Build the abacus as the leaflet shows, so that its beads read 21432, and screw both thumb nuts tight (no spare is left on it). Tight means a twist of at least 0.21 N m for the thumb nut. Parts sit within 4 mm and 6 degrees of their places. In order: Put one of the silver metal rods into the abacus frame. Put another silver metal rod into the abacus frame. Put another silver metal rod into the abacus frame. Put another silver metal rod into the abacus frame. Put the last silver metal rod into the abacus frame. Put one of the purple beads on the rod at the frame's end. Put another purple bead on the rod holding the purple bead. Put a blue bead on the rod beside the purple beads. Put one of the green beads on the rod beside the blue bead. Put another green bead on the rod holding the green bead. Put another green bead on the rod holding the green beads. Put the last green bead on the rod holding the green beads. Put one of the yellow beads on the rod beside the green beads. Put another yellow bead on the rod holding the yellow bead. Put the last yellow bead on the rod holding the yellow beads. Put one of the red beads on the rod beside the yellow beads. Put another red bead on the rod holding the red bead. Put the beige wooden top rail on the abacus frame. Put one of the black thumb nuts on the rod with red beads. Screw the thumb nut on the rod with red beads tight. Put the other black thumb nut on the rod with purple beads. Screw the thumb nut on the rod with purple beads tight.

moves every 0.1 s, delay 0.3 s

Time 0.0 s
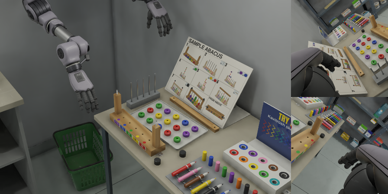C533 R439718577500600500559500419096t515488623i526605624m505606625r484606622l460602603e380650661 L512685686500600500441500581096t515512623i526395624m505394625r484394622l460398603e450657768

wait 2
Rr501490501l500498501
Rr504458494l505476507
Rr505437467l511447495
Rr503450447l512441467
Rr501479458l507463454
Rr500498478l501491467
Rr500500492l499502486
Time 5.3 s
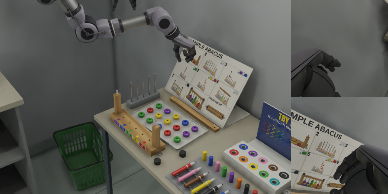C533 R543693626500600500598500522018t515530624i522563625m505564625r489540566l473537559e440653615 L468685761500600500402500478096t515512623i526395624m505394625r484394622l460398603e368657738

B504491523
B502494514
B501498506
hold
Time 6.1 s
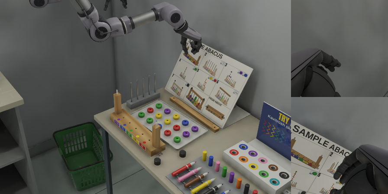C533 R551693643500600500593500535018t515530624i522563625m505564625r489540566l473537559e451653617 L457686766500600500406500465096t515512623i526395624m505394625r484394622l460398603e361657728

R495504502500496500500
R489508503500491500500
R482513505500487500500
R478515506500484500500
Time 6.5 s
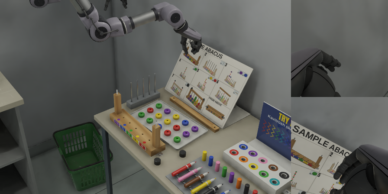C533 R551693643500600500594500535018t515530624i522563625m505564625r489540566l473537559e450653617 L457685766500600500406500465096t515512623i526395624m505394625r484394622l460398603e361657728

R476517507501482500500
R476518506501481500500
R477517506501482500500
R477516507501482500500
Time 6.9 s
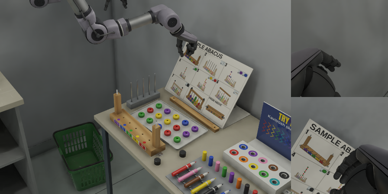C533 R545698645500600500586500551018t515530624i522563625m505564625r489540566l473537559e446655615 L457685766500600500406500465096t515512623i526395624m505394625r484394622l460398603e361657728

R477517507500482500500
R476517506500482500500
R477517506501482501500
R477517506501482501500
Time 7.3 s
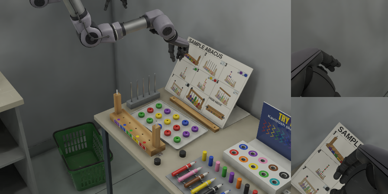C533 R535705648501600501570499572018t515530624i522563625m505564625r489540566l473537559e441658612 L457685766500600500406500465096t515512623i526395624m505394625r484394622l460398603e361657728

R477517507500482500500
R476517507500482500500
R477516507501483500500
R478516506501483501500
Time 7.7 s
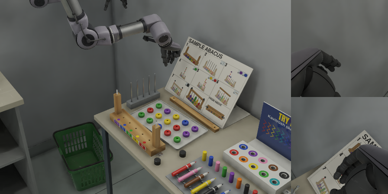C533 R524713651500600501545499589018t515530624i522563625m505564625r489540566l473537559e436659611 L457685766500600500406500465096t515512623i526395624m505394625r484394622l460398603e361657728

R482513505500486500500
R487509504500490500500
R493505502500495500500
hold
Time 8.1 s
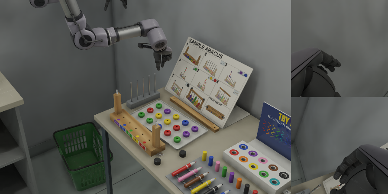C533 R515719653500600502525498597018t515530624i522563625m505564625r489540566l473537559e435659611 L457686766500600500406500465096t515512623i526395624m505394625r484394622l460398603e361657728

hold
hold
R501512498t500503500i500498500m500497500
R502525497t500503499m500498499
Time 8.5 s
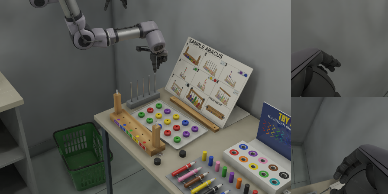C533 R512722654501600502516498599018t515530624i522563625m505564625r489540566l473537559e434659611 L457685766500600500406500465096t515512623i526395624m505394625r484394622l460398603e361657728

R502538498t500501500i500499500m500499500
R501542500i500499500m500499500
R499540500500500500500t500504499i500497499m500497499r500500499l500500499
R499529500t500501500i500499500m500499500r500501500l500500501
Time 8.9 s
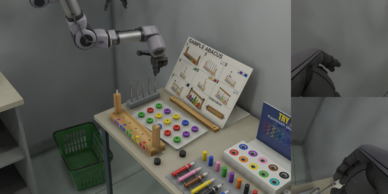C533 R512728654500600501516499599014t515533624i522562625m505561625r489540566l473537559e436659611 L457686766500600500406500465096t515512623i526395624m505394625r484394622l460398603e361657728

R500517500t500502500i500498500m500499500r500500499l500500499
Rt500498501i500501501m500501501r500500501l500500501
Ri500501500
Rt500499500
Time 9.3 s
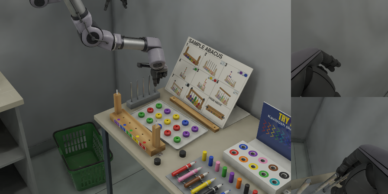C533 R512743654500600502516498599011t515534624i522560625m505560625r489540566l473537560e442657612 L457685766500600500406500465096t515512623i526395624m505394625r484394622l460398603e361657728

Rt500503501i500498500m500497500
Rm500495498
Rt500504500m500495498l500500499
Rt501504500i500497500m500495498
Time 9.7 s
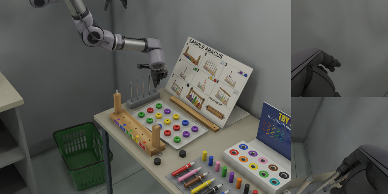C533 R512744654500600501516498599013t515533624i522561625m505560625r489540566l473537560e443657613 L457686766500600500406500465096t515512623i526395624m505394625r484394622l460398603e361657728

Rt501503499i500497499m500495497
Ri500496499m500495497
Ri500496499m500495497
Rt500502500m500495497
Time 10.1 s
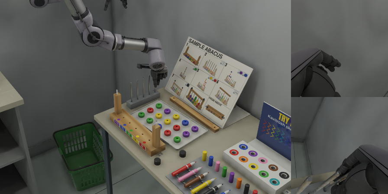C533 R512744654500600501516498599003t516537625i521557626m505554623r489540566l473537559e443657613 L457685766500600500406500465096t515512623i526395624m505394625r484394622l460398603e361657728

Rt501505499i500497499
Ri500496499
Rt501506499
Rt501506499i500495498
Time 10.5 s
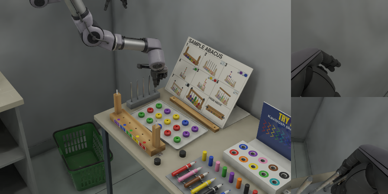C533 R512744654500600501516498599000t516537625i521555625m505547619r489540566l473537559e443657613 L457685766500600500406500465096t515512623i526395624m505394625r484394622l460398603e361657728

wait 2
R500498500
R500495500
R500485500
R500474498
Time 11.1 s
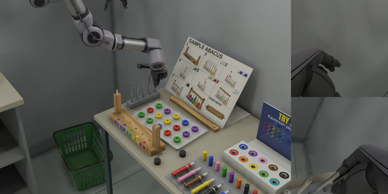C533 R512744654500600501516499599000t516539625i521555625m505547619r489540567l473537559e443657613 L457685766500600500406500465096t515512623i526395624m505394625r484394622l460398603e361657728

R498466488500501500500
R495466474500503500500
R491477460500505501500
R487491452500506501500
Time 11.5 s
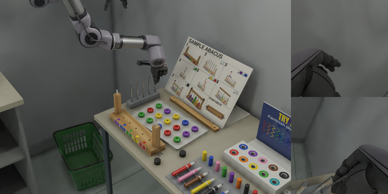C533 R512738654501600502516498599000t516539625i521555625m505547619r489540567l473537559e440658612 L457685766500600500406500465096t515512623i526395624m505394625r484394622l460398603e361657728

R481500451501507501500
R474502452501507500500
R467502457500507500500
R463502460500507500500
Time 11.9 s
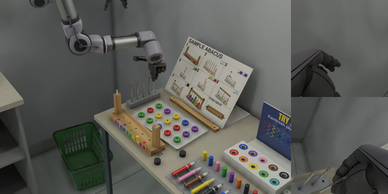C533 R508728637500600501523499597000t516539625i521555625m505547619r489540567l473537559e427661593 L457685766500600500406500465096t515512623i526395624m505394625r484394622l460398603e361657728

R462503462500507500500
R462503462500507500500
R462503464500507501500
R464503465500507501500
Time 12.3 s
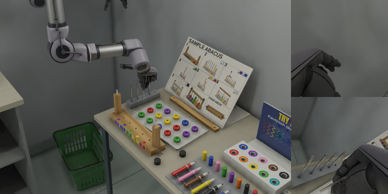C533 R494729619501600502533498594000t516539625i521555625m505547619r489540567l473537559e411657575 L457685766500600500406500465096t515512623i526395624m505394625r484394622l460398603e361657728

R471502472500505500500
R479501479500504500500
R489501489
hold
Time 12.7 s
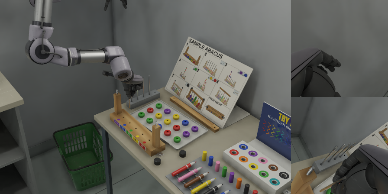C533 R480730606500600501541499591000t516539625i521555625m505547619r489540567l473537559e401651562 L457686766500600500406500465096t515512623i526395624m505394625r484394622l460398603e361657728

hold
hold
R501505499
R501511498
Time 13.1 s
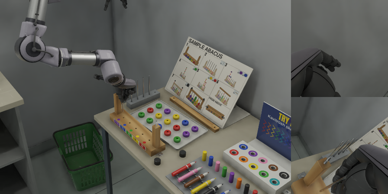C533 R475730600500600501545499590000t516539625i521555625m505547619r489540567l473537559e396646556 L457686766500600500406500465096t515512623i526395624m505394625r484394622l460398603e361657728

R501514498
R501514499
R500513499
R501511500
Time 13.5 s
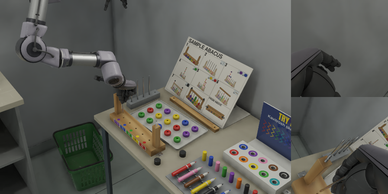C533 R475733599500600501544499590000t516539625i521555625m505547619r489540567l473537559e398648557 L457685766500600500406500465096t515512623i526395624m505394625r484394622l460398603e361657728

R500508501
R500507502
R499507503
R500507502
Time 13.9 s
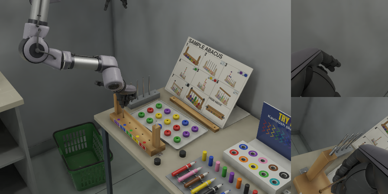C533 R475738599500600501544499590000t516539625i521555625m505547619r489540567l473537559e399649559 L457685766500600500406500465096t515512623i526395624m505394625r484394622l460398603e361657728

R500505501
hold
hold
hold
